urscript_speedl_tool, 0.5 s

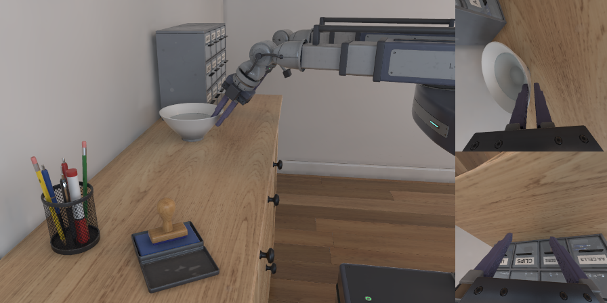R 71 331 1459, -49 82 29, -51 0 -86, 80. L -35 327 1086, -53 81 27, 72 59 -36, 12. Camera 398, 0 36 93, 100 1 0

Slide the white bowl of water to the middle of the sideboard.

speedl(in_tool([0.000, 0.001, -0.001, 0.00, 0.00, 0.00]), a=5) # right
rq_move(0) # right
speedl(in_tool([-0.097, 0.066, -0.048, -0.01, -0.03, -0.06]), a=5) # left
rq_move(249) # left
